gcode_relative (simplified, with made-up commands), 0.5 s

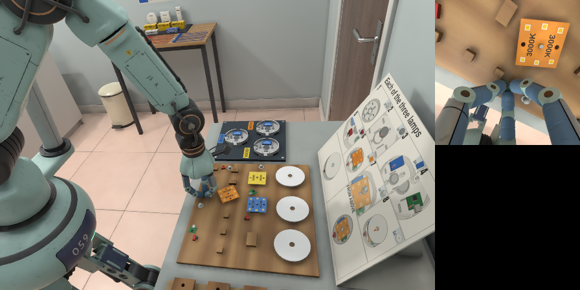R 358 174 26, 0 0 -100, 9 -100 0, 7, tips 0 -11 147, 10 6 147, -10 6 147. Base. Camera 592 -345 617, -24 75 -61, 97 20 -14

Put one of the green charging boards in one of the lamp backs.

G91 G1 X0.3 Y1.3 Z25.1 A0.0 B0.0 C1.5 S0.0
